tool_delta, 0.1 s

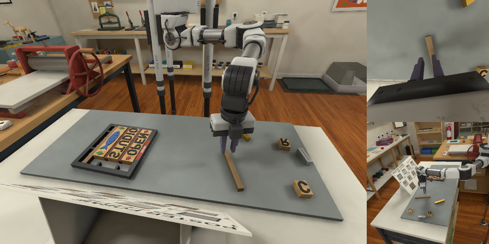R 122 388 385, 0 100 1, 100 0 9, 21. Base. Camera 469, -2 59 81, 100 4 0

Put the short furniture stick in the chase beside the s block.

R499510513500500499500
